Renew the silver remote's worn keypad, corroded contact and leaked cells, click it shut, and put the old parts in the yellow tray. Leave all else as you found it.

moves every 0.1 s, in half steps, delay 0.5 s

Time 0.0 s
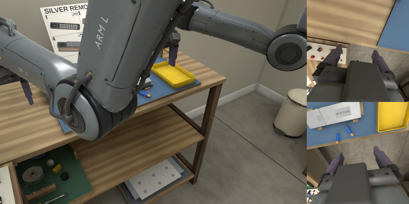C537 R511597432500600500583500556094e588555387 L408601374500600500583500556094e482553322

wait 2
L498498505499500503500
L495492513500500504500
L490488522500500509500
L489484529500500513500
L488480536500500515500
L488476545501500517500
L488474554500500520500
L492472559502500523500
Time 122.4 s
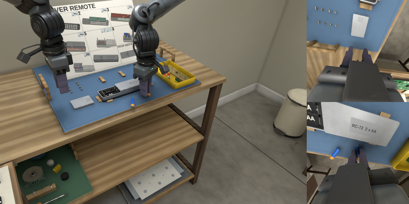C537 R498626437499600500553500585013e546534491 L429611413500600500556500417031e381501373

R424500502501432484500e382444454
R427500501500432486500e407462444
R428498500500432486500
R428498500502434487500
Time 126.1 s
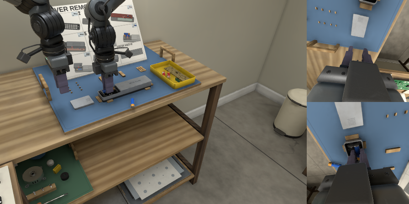C537 R462626437500600500444500583020e508518481 L429611414500600500556500417031e381501373

R532476481500458500503
R546488471500442500500
R555496469500434500505
R556500468500430500500e489482502
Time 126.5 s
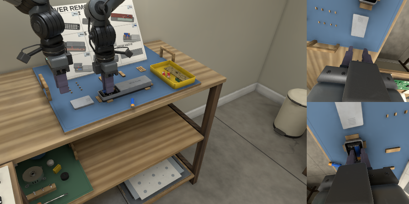C537 R462624437500600500444500583020e508517482 L429611413500600499556500417031e381501373

R557500466501428498506e489486498
R556500468501430498500e499502497
R553502468498434499500e513520499
R540508476498450499500e516524498
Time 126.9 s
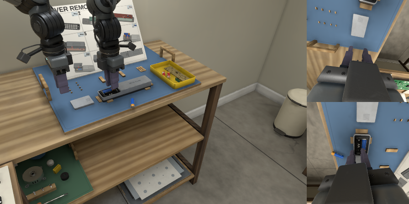C537 R470619433499600500420500559020e508513485 L429611413500600500556500417031e381501373

R521516487500472500500e512522496
R508516496e509518497
R503508499500498500500
hold
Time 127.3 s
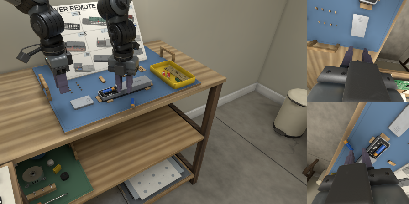C537 R482619425500600500400500509026e508514485 L429611413500600499556500417031e381501373

R500500500
hold
hold
R500502500
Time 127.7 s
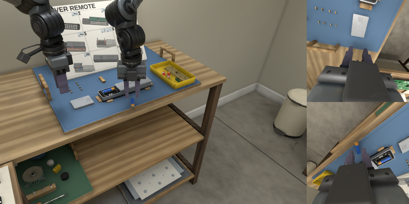C537 R487622423500600500400500490026e510517484 L429611413500600499556500417031e381501373

R498518499
R498532499500498500500e514526490
R500536500e526536491
R500530500e520528492
R500518500
R500506500
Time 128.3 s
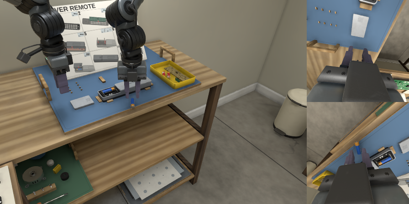C537 R487623423500600500400500490026e511518484 L429611414500600500556500417031e381501373

hold
R500500500500500500495
R500500500
hold
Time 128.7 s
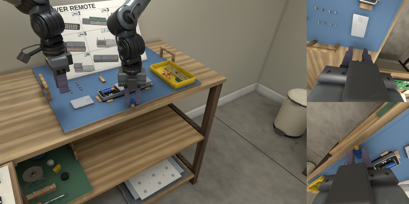C537 R487630423500600500401500489026e514523482 L429611413500600499556500417031e381501373

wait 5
R500500500500500500495
hold
R500500500500500500495
hold
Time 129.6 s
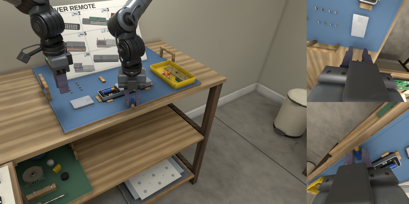C537 R487630423500600500401500489022e514524482 L429611414500600500556500417031e381501373

R500500500500500500496
hold
hold
hold
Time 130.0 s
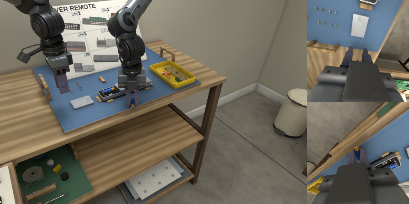C537 R487630423500600500401500489013e514524482 L429611414500600500556500417031e381501373

R500482500
R500464500500502500500
R495452504499508502500
R487450505498518503500
R472468513496538509500
R460490519493556514500
R457498521490564518500e540512522
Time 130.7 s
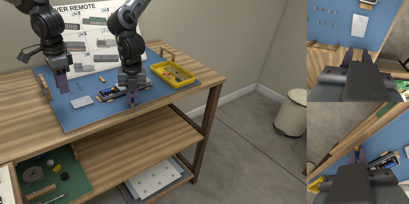C537 R487626423500600500401500490013e514522483 L429611414500600500556500417031e381501373

R454500522491566520500e540514520
R451500522492568519500e539518514
R454500525490566518500
R458498522490562518500
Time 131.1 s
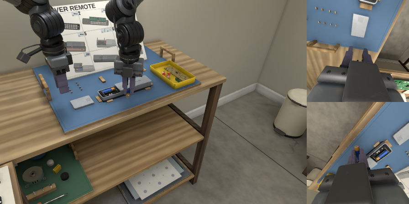C537 R481619425493600497402493518013e519521488 L429611413500600500556500417031e381501373

R462500520493556514500
R474510514496536509500
R487516508498518506500
R498512503
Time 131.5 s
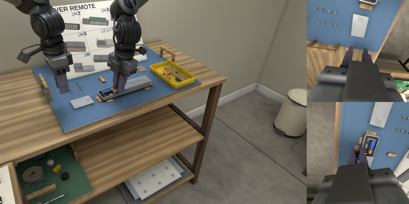C537 R471619431477597498425484564013e527525491 L429610414500600500556500417031e381501373

hold
hold
hold
R498504499
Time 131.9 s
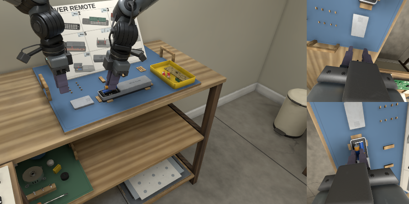C537 R465621434470595503449481584013e532529490 L429611413500600499556500417031e381501373

R497508498
R497510498
R500510500
R502508501501500498500
R502508501503500495500
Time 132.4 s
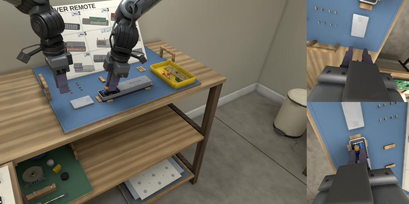C537 R465622434470595503449481584013e532529490 L429611414500600500556500417031e381501373

R498508499508500488500e469506474
R498506499513500480500
R498506499517500475500
R500506500517500475500
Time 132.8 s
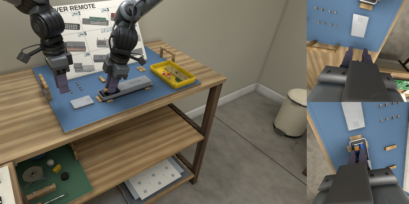C537 R464624434470595503449481584013e531530489 L429611414500600499556500417031e381501373

R500504500510500485500
hold
hold
hold
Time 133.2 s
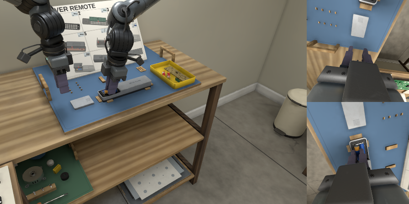C537 R464625434480598510447481582013e523532481 L429611414500600499556500417031e381501373

R500502500500500500510
R500502500500500500507
hold
hold
